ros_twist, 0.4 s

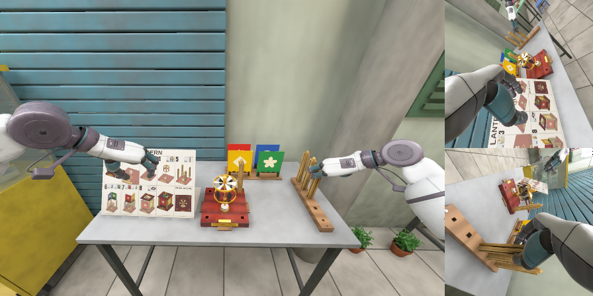R 757 -422 179, 67 -1 -74, 2 100 0, 17, tips 22 39 153, 33 77 154, 9 77 154. L 641 287 271, 37 14 -92, -36 93 0, 50, tips 21 -23 153, 34 -93 155, 9 -94 155. Base. Head 0 29. Camera 242 0 587, 88 0 -48, 0 -100 0

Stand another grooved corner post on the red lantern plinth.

right_twist: {linear: {x: 0.000, y: 0.000, z: 0.028}, angular: {x: 0.00, y: 0.00, z: 0.00}}
right_gripper: {position: 0.002}
right_thumb: {thumb_x: 0.000, thumb_y: 0.000, thumb_z: 0.000}
right_index: {index_x: 0.000, index_y: 0.000, index_z: 0.000}
right_middle: {middle_x: 0.000, middle_y: 0.000, middle_z: 0.000}
left_twist: {linear: {x: 0.000, y: 0.000, z: 0.000}, angular: {x: 0.00, y: 0.00, z: 0.00}}
left_gripper: {position: 0.051}
left_thumb: {thumb_x: 0.000, thumb_y: 0.000, thumb_z: 0.000}
left_index: {index_x: 0.000, index_y: 0.000, index_z: 0.000}
left_middle: {middle_x: 0.000, middle_y: 0.000, middle_z: 0.000}
cmd_vel: {linear: {x: 0.000, y: 0.000}, angular: {z: 0.000}}
head: {pan: 0.00, tilt: 0.00}
